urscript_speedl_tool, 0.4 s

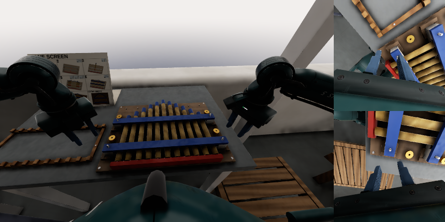R 248 317 256, -1 100 0, -45 0 89, 38. L -261 303 213, 0 100 -1, 67 1 74, 38. Base. Head -4 42. Camera 425, 0 67 74, 100 0 0

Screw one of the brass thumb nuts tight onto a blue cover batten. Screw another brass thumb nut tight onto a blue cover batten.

speedl(in_tool([-0.022, 0.099, 0.031, 0.01, 0.00, -1.86]), a=5) # right
rq_move(167) # right
speedl(in_tool([0.048, 0.104, 0.053, 0.00, -0.01, -0.91]), a=5) # left
rq_move(167) # left
set_base([0.000, 0.000, 0.000])
set_head([0.00, 0.00])
